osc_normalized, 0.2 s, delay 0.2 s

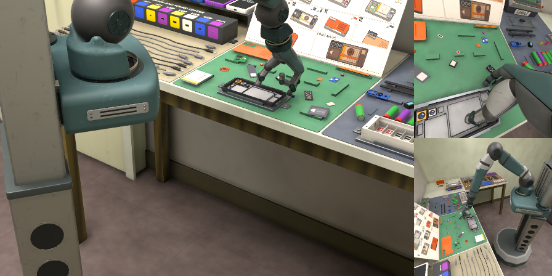R 517 229 31, -31 27 -91, 92 -15 -36, 51, tips 15 2 125, 15 92 125, 7 43 74. Base. Camera -100 -1131 767, 26 82 -51, 95 -30 0

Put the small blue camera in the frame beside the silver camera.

[0.025, -0.028, 0.000, -0.002, -0.002, -0.018, -0.05, 0.000, 0.000, 0.000, 0.000, 0.000, 0.000, 0.000, 0.000, 0.000, 0.000, 0.000, 0.000]
